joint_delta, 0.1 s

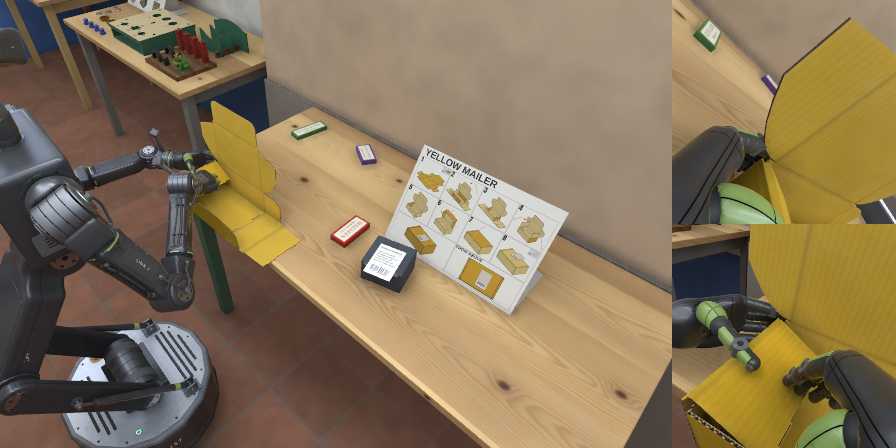R joints 20 15 -41 117 24 -70 44, 413 46 868, -6 49 -87, 96 27 9, 93, tips 15 -7 124, 21 101 125, 5 101 125, -13 101 122, -27 97 106. L joints 7 24 -12 90 107 -39 10, 499 109 884, 5 -100 -3, -100 -5 7, 96, tips 18 9 123, 20 -103 124, 4 -106 125, -12 -107 121, -28 -105 102. Torso joints 417. Base. Camera -9 -1101 1808, 48 54 -69, 75 -66 0

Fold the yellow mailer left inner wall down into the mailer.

R498477467461450500498499t500500500i500500500m499500501r500500500l499503499 L501497502494503496489499t497499500i500506502m501500500r500501501l500500500 B500500500
